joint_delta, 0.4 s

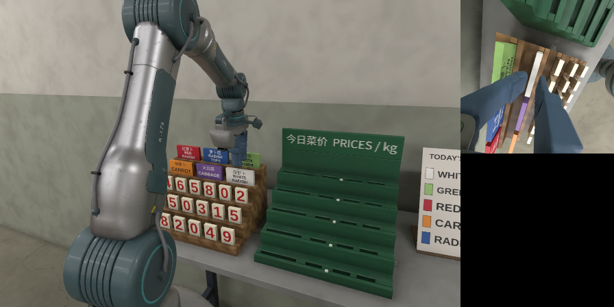R joints -6 25 96 0 55 -83, 593 60 226, 7 0 -100, -100 1 -7, 19. Torso joints 138. Base. Camera -222 -318 593, 84 42 -35, 42 -90 -6

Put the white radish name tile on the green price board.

R501528519501453499500
